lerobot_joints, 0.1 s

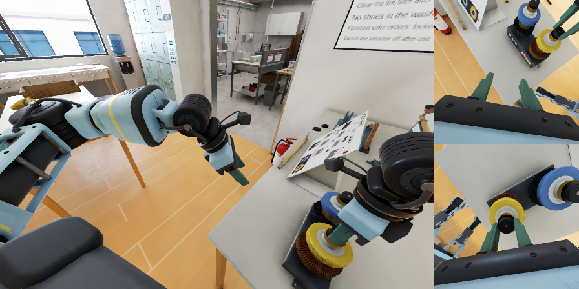R joints 135 40 -101 119 -78 84 22, 425 -155 985, 0 0 -100, 82 -58 0, 31. L joints 123 47 -87 120 -87 61 9, 474 84 1026, 23 -52 -83, -91 -42 1, 54. Torso joints 407. Base. Camera 193 35 1327, 73 32 -60, 40 -92 0
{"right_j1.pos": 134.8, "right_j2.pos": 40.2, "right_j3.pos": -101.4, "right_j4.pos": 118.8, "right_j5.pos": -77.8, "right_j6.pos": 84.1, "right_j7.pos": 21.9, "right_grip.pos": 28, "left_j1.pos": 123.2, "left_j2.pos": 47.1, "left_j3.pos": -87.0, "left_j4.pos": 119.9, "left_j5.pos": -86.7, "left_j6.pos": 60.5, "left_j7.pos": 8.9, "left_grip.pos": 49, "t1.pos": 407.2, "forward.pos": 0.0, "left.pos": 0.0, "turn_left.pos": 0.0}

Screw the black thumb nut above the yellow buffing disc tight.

{"right_j1.pos": 136.0, "right_j2.pos": 40.3, "right_j3.pos": -102.8, "right_j4.pos": 118.9, "right_j5.pos": -77.4, "right_j6.pos": 82.6, "right_j7.pos": 48.5, "right_grip.pos": 18, "left_j1.pos": 123.1, "left_j2.pos": 47.1, "left_j3.pos": -87.0, "left_j4.pos": 119.8, "left_j5.pos": -86.7, "left_j6.pos": 60.5, "left_j7.pos": 8.8, "left_grip.pos": 49, "t1.pos": 407.2, "forward.pos": 0.0, "left.pos": 0.2, "turn_left.pos": 0.0}
